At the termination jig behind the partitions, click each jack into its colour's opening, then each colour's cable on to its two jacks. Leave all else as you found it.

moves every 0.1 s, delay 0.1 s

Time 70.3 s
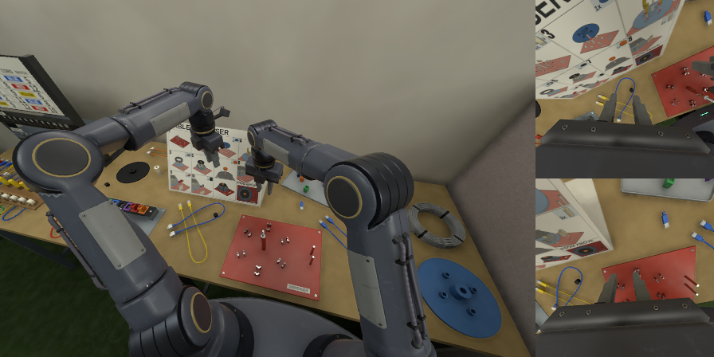C547 R496637360500600499593500464028e534556294 L452618376500600500573500432028e417555305

R549515514500494500500 L549478494
R552515514501493500500 L551478493
R553515514501493500500 L551483492
R553516515500493500500 L550492493e523505518
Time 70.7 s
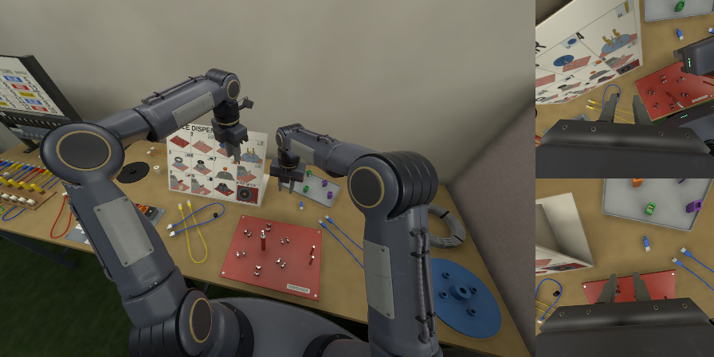C547 R517643366500600500596500473028e543557298 L472609373500600500573500431028e425554309

R553516515500493500500 L548509494e521509520
R552516515500493500500 L544524494e520511520
R552515515501493500500 L543532493e520512520
R552516515501493500500 L543535494
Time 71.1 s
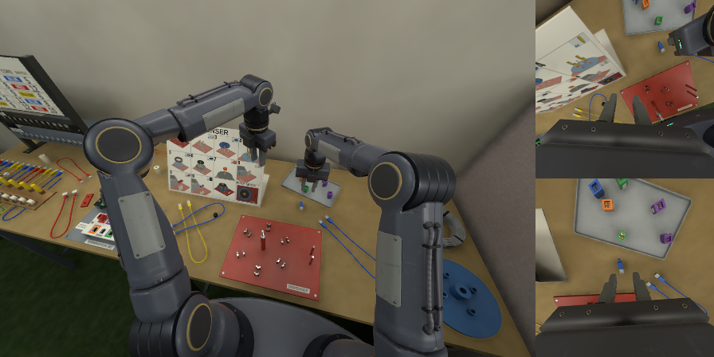C547 R539650373500600499599500483028e555561302 L492615371500600500573500432028e434557317

R549516514500494500500 L542536494
R543515512500494500500 L540535495
R531514508 L533528495
R519513504501497499500 L524521496
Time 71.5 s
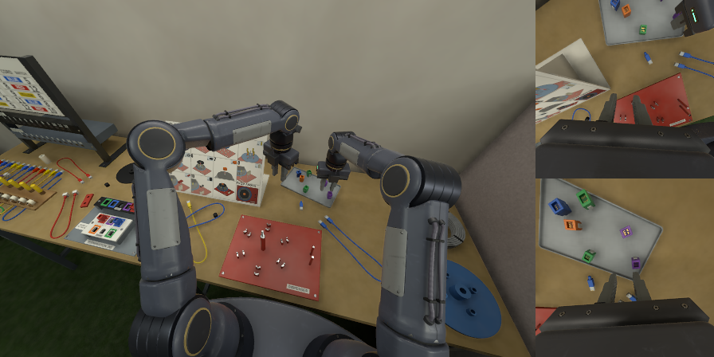C547 R559657379499600499600501493028e564568307 L509631370500600500573500431028e444563325

R508511501 L513511497
R502506500 L504504498
R500502499
L500499499
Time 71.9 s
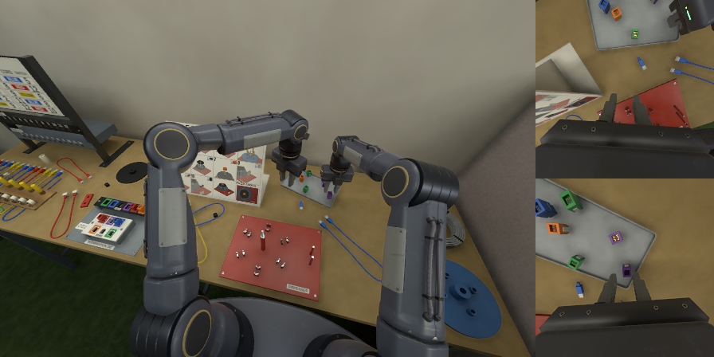C547 R562662380500600500600500495028e567571308 L515635369500600500573500432028e449565327

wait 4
R499499499
L499500500
hold
L499499499
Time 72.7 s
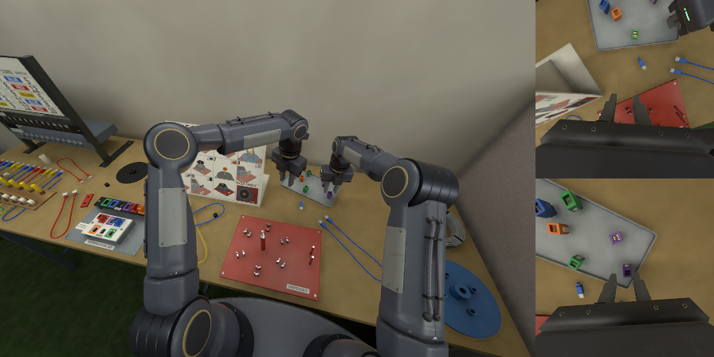C547 R562662380500600500600500494028e567571308 L514635369500600500573500431028e449565327

hold
hold
R501501500500501500500
R502503500500502500500
R503507500500502500500
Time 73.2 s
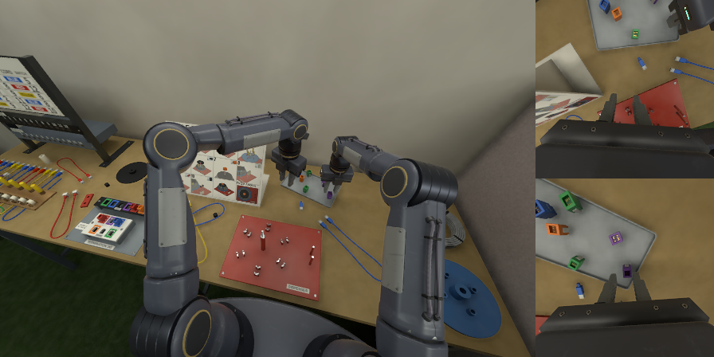C547 R562662381500600500600500493028e567571309 L514635369500600500573500432028e449565327

R503511500500502501500
R502512500
R500511500500501500500
R499507499
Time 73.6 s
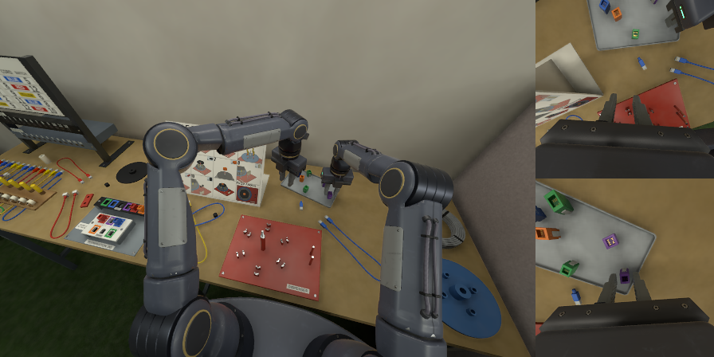C547 R563667381499600500600501491028e567574310 L514635369500600500573500432028e448565327

R500503499
hold
R500499499500500500472
hold
hold
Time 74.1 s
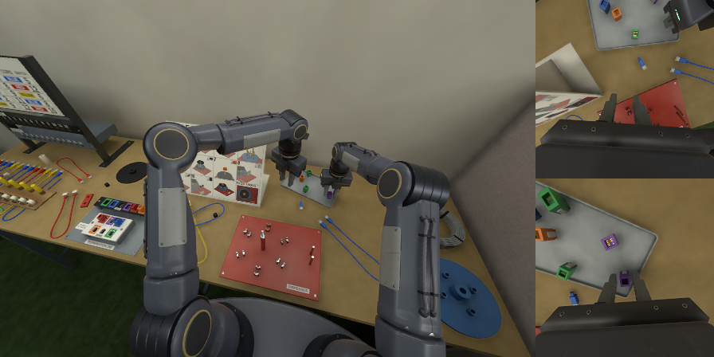C547 R563668381500600500600500491028e567575311 L514635369500600500573500431028e449565327

hold
hold
hold
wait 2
R500495499
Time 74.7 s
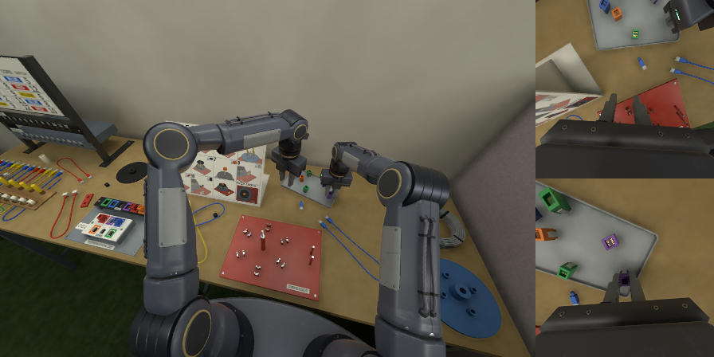C547 R563668381500600499600500491016e567575311 L514635369500600500573500432028e449565327

R500488498
R500477496
R499470492500502500500
R499468482500505500500
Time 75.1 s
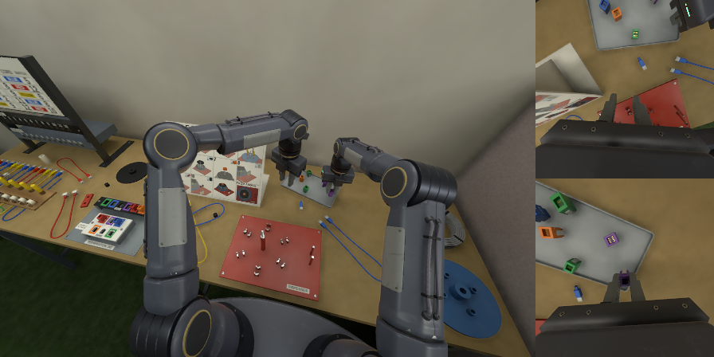C547 R563662380500600500600500490016e567572309 L514635369500600500573500432028e449565327

R498469470500508500500 L501500500
R498471459500511500500 L505504502
R497472451499512500500 L510509507
R497473447499513500500 L520517515
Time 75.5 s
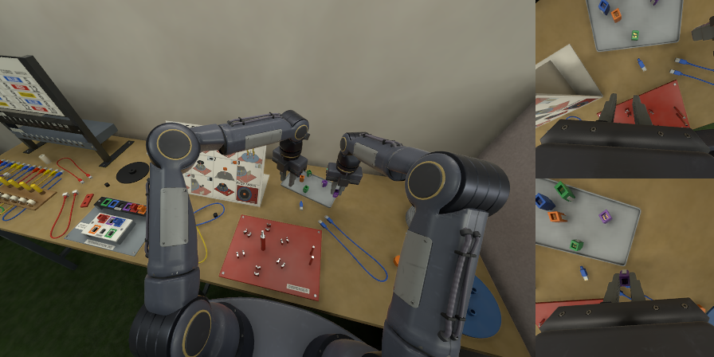C547 R563649367500600500597500477016e568558298 L516637370500600500573500432028e449566328

R497474448499513500500 L529525522e532530519
R498476451499513500500 L534531526e540537519
R498479458499511500500 L534531527e544538514
R498484469499508500500 L533531526e546539509
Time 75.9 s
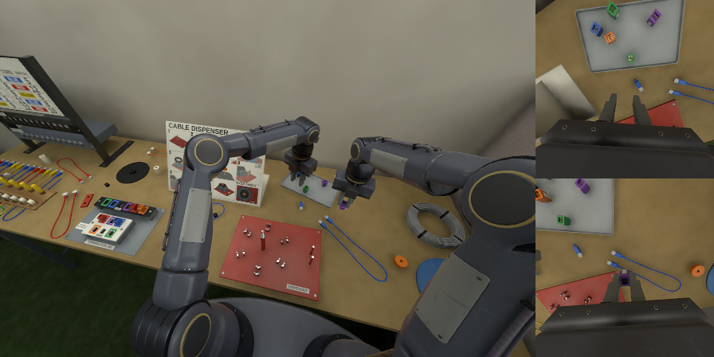C547 R562639346500600500591500459016e569544279 L528647380500600499573499431028e462577335

R499490481500505500500 L529529522e543537505
L520524515e531529502
R499498497 L510518508e517519501
L503511504e507511501
